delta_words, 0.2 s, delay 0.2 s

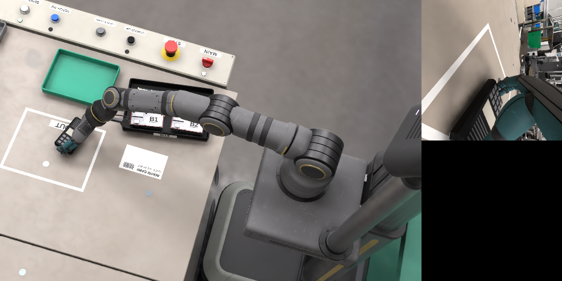R -229 1690 733, -45 85 28, -53 0 -85, 81, tips 12 -20 98, 18 96 100, 4 95 102. Camera 1708, 9 91 40, 99 -10 0

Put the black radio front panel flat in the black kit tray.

R right 25 up 58 away 12 cw 5t499513504i499487505m500492501
